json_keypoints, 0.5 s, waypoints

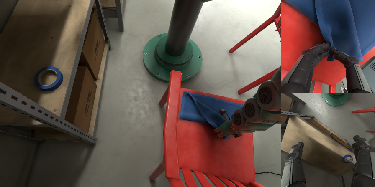R 533 0 910, 0 0 -100, -30 95 0, 126, tips 0 -75 146, 12 74 147, -12 74 147. L 159 754 462, -4 1 -100, -100 -3 4, 0, tips 0 12 146, 12 -4 148, -12 -5 147. Camera 567 764 1226, -13 -38 -91, -95 31 1
{"right": {"points": [533.1, 0.3, 1030.4, 554.7, -69.5, 910.4, 511.3, 70.0, 910.5], "thumb": [0.0, -74.9, 145.6], "index": [11.5, 73.6, 146.7], "middle": [-11.5, 73.6, 146.7]}, "left": {"points": [163.5, 752.8, 582.2, 148.7, 753.4, 462.7, 168.7, 753.9, 461.9], "thumb": [0.0, 11.9, 146.4], "index": [11.5, -4.4, 147.9], "middle": [-11.5, -4.9, 147.5]}}

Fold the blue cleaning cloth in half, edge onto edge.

{"right": {"points": [533.3, 0.2, 1030.7, 555.0, -69.5, 910.7, 511.5, 69.9, 910.8]}, "left": {"points": [161.3, 751.5, 588.2, 148.1, 751.5, 468.6, 168.1, 752.0, 468.0], "thumb": [0.0, -14.8, 132.0], "index": [11.5, 16.0, 136.6], "middle": [-11.5, 13.3, 137.0]}}
